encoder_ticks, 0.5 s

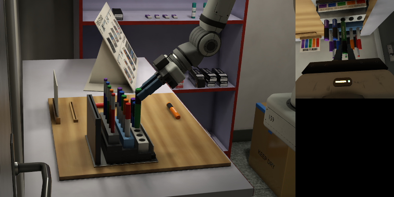R joints 16 22 141 -21 -34 8, 547 -95 175, 77 -2 -64, 2 100 0, 15. Torso joints 554. Base. Camera 865 1089 630, -26 -90 -36, -97 26 4
2231,2297,3652,1812,1665,2136,15,554,0,0,2048

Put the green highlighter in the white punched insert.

2229,2341,3653,1835,1623,2108,0,554,0,0,2048
